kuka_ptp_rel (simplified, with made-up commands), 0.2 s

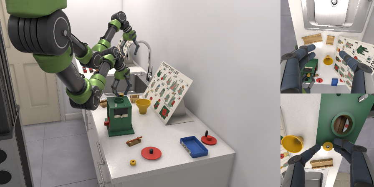R joints -59 34 79 -27 -85 -137, 439 283 182, -4 -1 -100, -98 -20 4, 34, tips 0 -26 145, 12 25 146, -12 25 146. L joints 41 43 90 27 -100 148, 578 589 332, 0 0 -100, 100 -6 0, 62, tips 0 40 146, 12 -39 147, -12 -39 147. Torso joints 774. Base. Camera 115 -904 709, 32 86 -39, 94 -33 3

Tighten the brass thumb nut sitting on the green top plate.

R: PTP_REL {A1 1.73, A2 -0.98, A3 1.61, A4 11.02, A5 4.14, A6 -17.54}
R: GRIP(33.4)
L: PTP_REL {A1 0.02, A2 0.11, A3 -0.39, A4 0.00, A5 0.19, A6 -0.11}
L: GRIP(62.3)
